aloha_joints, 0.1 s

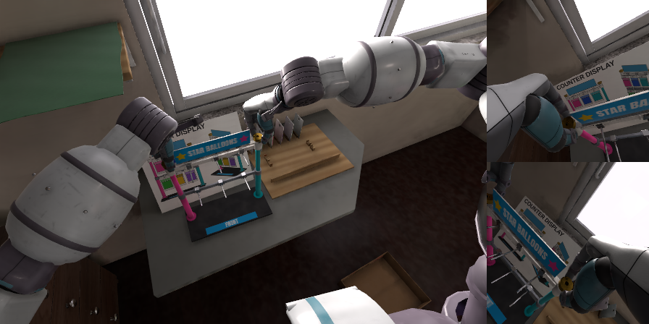R joints 128 23 -89 112 68 -74 66, 655 148 342, -1 0 -100, 89 46 -1, 10, tips 20 36 153, 23 80 154, 9 54 89. L joints 105 81 -63 126 63 -89 66, 616 430 344, -2 1 -100, -91 -41 1, 10, tips 23 -36 153, 23 -78 155, 8 -54 87. Torso joints 430. Base. Camera 132 280 865, 63 -9 -77, -21 -98 -5
[1.840, 1.421, -1.102, 2.203, 1.100, -1.560, 1.144, 0.09, 0.023, -0.036, 0.153, 0.023, -0.078, 0.155, 0.008, -0.054, 0.087, 2.232, 0.397, -1.555, 1.948, 1.179, -1.299, 1.158, 0.09, 0.020, 0.036, 0.153, 0.023, 0.080, 0.154, 0.009, 0.054, 0.089, 0.430, 0.000, 0.000, 0.000]

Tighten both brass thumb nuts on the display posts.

[1.806, 1.502, -1.087, 2.149, 1.294, -1.268, 0.682, 0.00, 0.023, -0.049, 0.149, 0.025, -0.066, 0.151, 0.009, -0.054, 0.083, 2.274, 0.305, -1.592, 1.935, 1.140, -1.540, 1.582, 0.00, 0.023, 0.045, 0.151, 0.024, 0.071, 0.152, 0.009, 0.054, 0.085, 0.430, 0.000, 0.000, 0.000]
